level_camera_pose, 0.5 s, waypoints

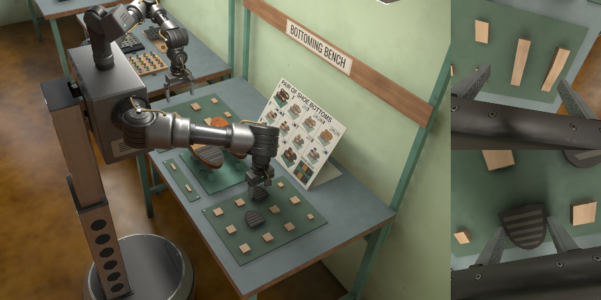R 136 1295 1226, 0 100 0, -86 0 -51, 65. L -206 1123 1665, 0 100 0, -87 0 -49, 108. Base. Camera 1315, 0 66 75, 100 0 0
R534824557500600500414500449065 L449781666500600500413500451108 B500500500

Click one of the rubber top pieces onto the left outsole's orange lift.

R536786580500600500413500450061
